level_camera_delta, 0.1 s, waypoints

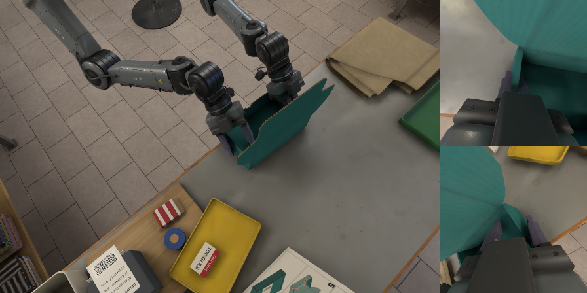R 18 660 291, 41 73 -55, -91 38 -17, 56. L 186 697 418, 38 78 -49, -79 1 -61, 13. Base. Camera 722, -6 91 41, 100 6 0

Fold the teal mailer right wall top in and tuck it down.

R503511500495486512490 L496508500497501499494 B500500500
